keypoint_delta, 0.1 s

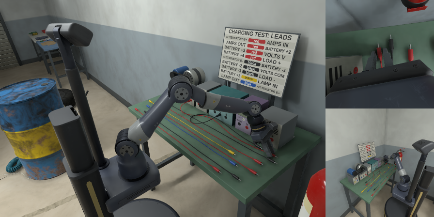R 425 706 775, 35 87 -35, -70 -1 -71, 22. Base. Camera 723, -5 48 87, 100 10 0

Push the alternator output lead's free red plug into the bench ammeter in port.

R499503500501500500500500500 B500500500
